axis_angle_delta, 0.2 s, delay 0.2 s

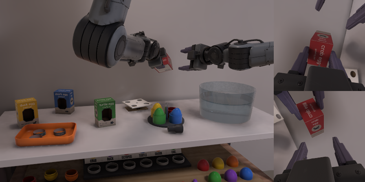R 474 -20 232, 93 28 -22, 28 -20 94, 64. L 503 77 231, 80 -50 -32, -42 -9 -90, 50. Base. Camera -522 402 371, 95 -21 -25, -21 -98 0

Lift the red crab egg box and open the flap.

right position: 0.0 0.0 0.0
left position: -0.5 -2.7 0.7; rotation: 0.62 -0.66 -0.43 18.4; gripper: 4.9
base: 0.0 0.0 0.0
